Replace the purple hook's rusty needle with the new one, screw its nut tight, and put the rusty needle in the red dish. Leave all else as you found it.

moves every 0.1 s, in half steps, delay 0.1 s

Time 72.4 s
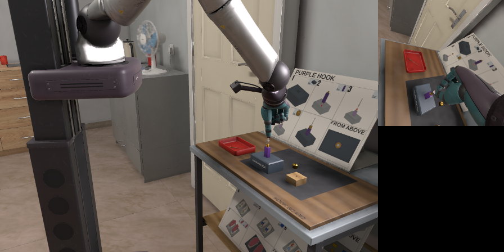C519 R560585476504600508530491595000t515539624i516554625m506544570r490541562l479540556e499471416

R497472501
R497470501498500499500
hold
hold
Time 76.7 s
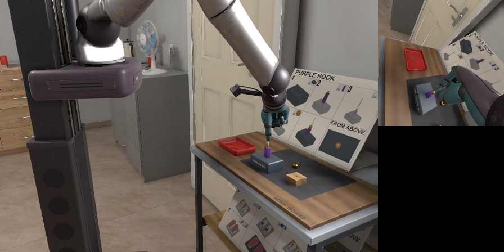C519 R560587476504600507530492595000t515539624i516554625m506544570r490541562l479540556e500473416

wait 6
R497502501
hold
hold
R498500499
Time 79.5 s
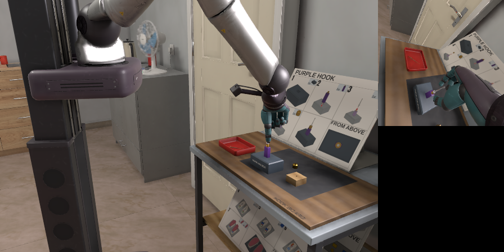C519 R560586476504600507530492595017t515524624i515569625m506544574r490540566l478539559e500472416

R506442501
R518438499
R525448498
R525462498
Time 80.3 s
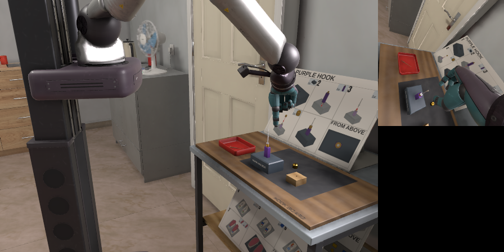C519 R565574475504600507530492595017t515524624i515569625m506544574r490540566l478539559e498465419

hold
R498498499t500499500i500502500m500500501
Rt500491502i501511502m499501512
Rt500479502i503523502m498509532
Rt500470499i507530499m498538546
Rt500473497i506525497m501561536
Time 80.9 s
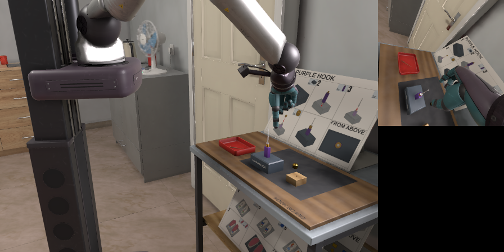C519 R565574475504600507530492595054t515505626i519592627m504555609r490540566l478539559e498465419

Ri505514497
Rm502528502
hold
Rm500502500
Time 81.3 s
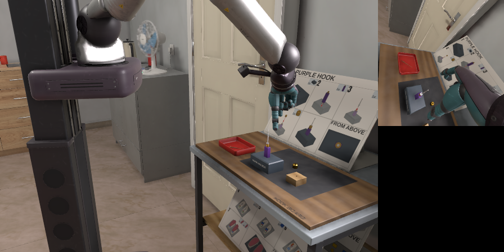C519 R565574475504600507530492595096t515488623i524606624m506606625r490540566l478539559e498465419

R504498500t500516501i500488501m500488500
R513498499
R532502497499496502500t500513500i500488500m500489499
R555508494497490503500t500511500i500489500m500488500
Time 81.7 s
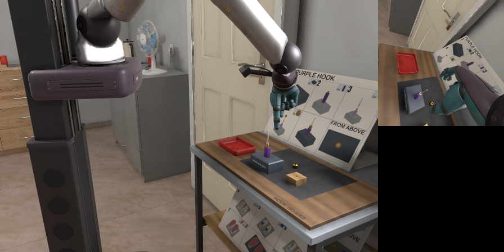C519 R566574475504600507530492595077t515503624i524594626m506595625r490540566l478539559e499465420

R570526494495484502500t500514500i500488500m500488500
R573550493492478503500t500514500i500488500m500488500
R562576495490474502500t500511500i500489500m500488500
R540598498489474504500t500509500i500488500m500488500
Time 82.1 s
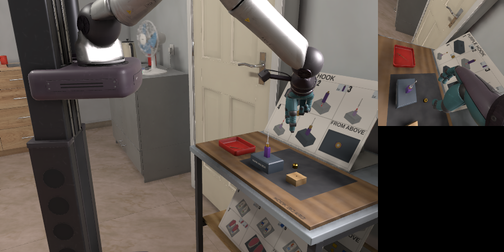C519 R579581474501600504519496598044t515519624i524578626m506579625r490540566l478539559e509476427

R520606500490478502500t500509500i500488500m500488500
R506604501t500499500i500499500m500499500
R500586500498492499500t501506499i500496499m500497499r500500499l501500499
R498564499t500501500i500498500m500499500r499500500l501500500
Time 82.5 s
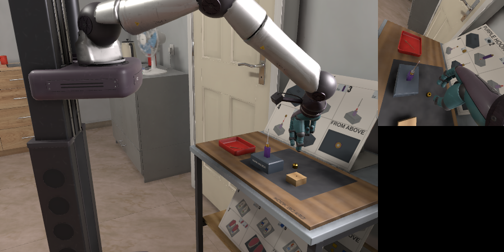C519 R582597474500600500509500600031t515524624i524570626m506571625r490540566l478539559e515488431

R498538499t501508498i500494499m500494499r500500499l500500499
R498518499498500499500t500502500i500497500m500496500r500500501l500500501
Rt500503500m500499500
R497502501t500508498i499497499m500497499r500501498l500500498
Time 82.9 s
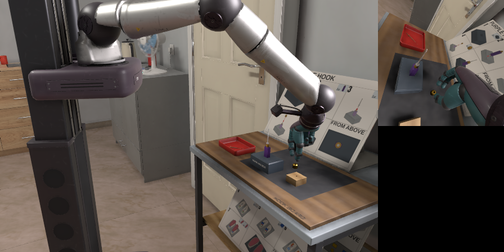C519 R582603473500600500508500600021t516530624i524565625m506566625r490540565l479539559e517495432

R497500501t500501500i500499500m500499500r499500500l501500500
Rt500505499i500497499m500496499r500500499l500500499
Rt500498501i500501501m500500501r500500501l500500501
Rt499495501i500502501m500501501r500500501l500500501
hold
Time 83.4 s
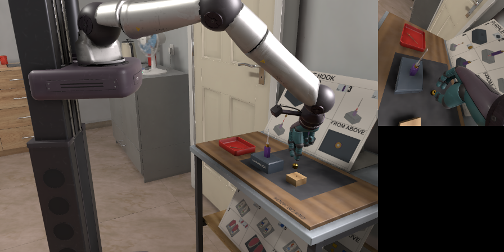C519 R582603474500600500508500600013t516534623i523562625m506563624r490540565l479539558e517495432

hold
R498506499
R498514499
R498528499
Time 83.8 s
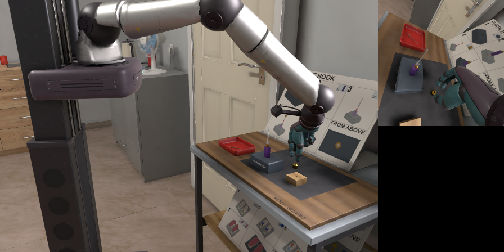C519 R582604474500600500508500600021t515529624i523565626m506565625r490540566l479539559e517495432

R498536499
R499534497
R498526499
R498514499
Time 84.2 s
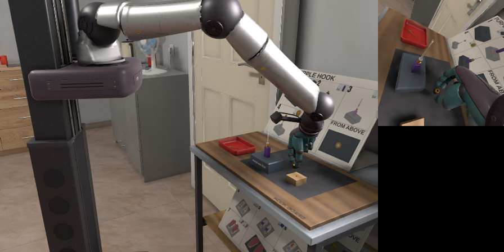C519 R582609473500600500508500600021t515529624i523565626m506565625r490540566l479539559e517500433

hold
R498502499
hold
hold
hold
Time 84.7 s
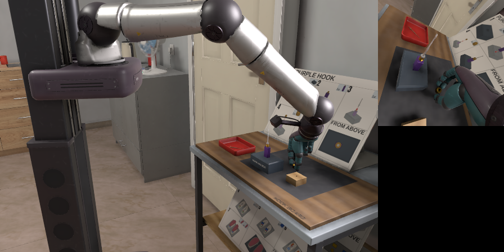C519 R582611473500600500508500600021t515528624i524565626m506565625r490540566l479539559e517502433

Ri501500500
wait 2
Rt500504500i500494500m500495500
hold
Rt500504500i500494500m500495500
R498502499500500500500t500504500i499492499m500495500
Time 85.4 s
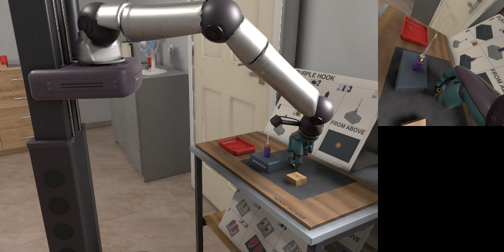C519 R582611473500600500508500600014t515532624i524562626m506560625r490540566l479539559e517501433

Ri499492499m500495500
Rt500504500i499491499m500495500
R497502497t500499500i499491499m500500499
Rt501504499i499495498m500498499
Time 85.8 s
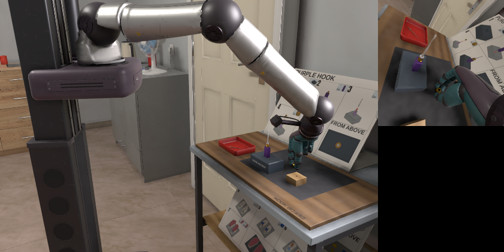C519 R582611474500600501508499600009t515533625i524558627m506557626r490540566l479539559e518502433

Rt501509497i499495497m500496498r500500498l500500498
Rt502514496i498494497m500494498r500500497l501500497
Rt501512496i498493497r500500497
Ri498492497r500500497l501501497
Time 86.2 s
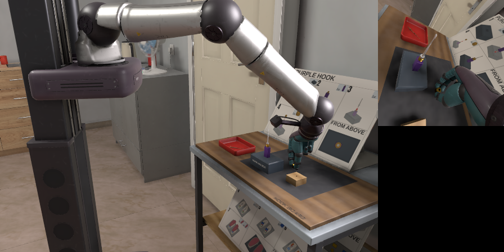C519 R582611474500600500508500600007t515535624i524558626m506556625r490540563l479539557e517502433

R499496497r500500497
R499486497r500500497l500500498
R499466497500494500500r500500497l500500498
R498444499500484500500
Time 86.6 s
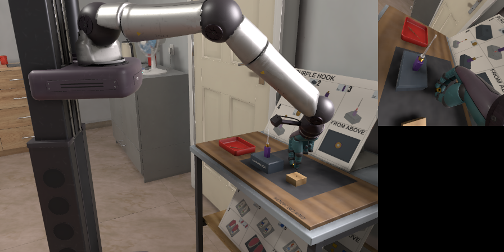C519 R582610473500600500508500600007t515535624i524557626m506556626r490540560l479540554e517501433

R499424502500462500500t501511497r500501497l500501498
R499408502500434500500
R499398502500408500500
R497396501500390500500r500501499l500501499
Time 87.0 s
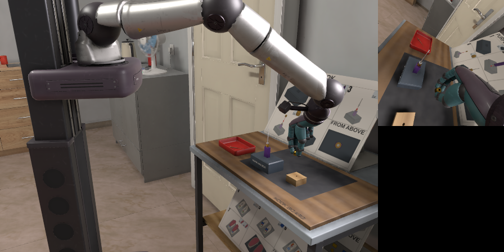C519 R582598473500600500483500599007t515534624i524557626m506556625r490541557l478541552e518496435

R488398503499380502500
R472406505499376502500
R450420508499376502500r499501499
R425440510499378502500
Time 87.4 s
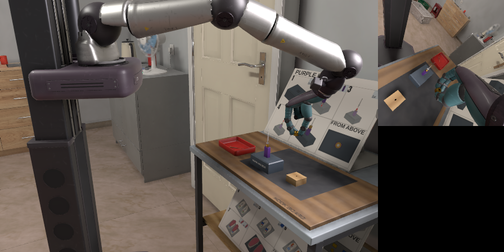C519 R580581474501600500425500566007t515534624i524557626m506556625r490542557l478541551e522495447

R412462511499390502500
R410482510499408502500
R422494507499436502500
R438500505499464502500
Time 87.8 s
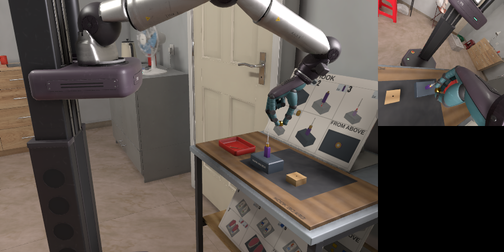C519 R566575476501600501401500512007t515534624i524557626m506556625r490542556l478541551e522482453

R459502503499484502500
R476500500
hold
hold
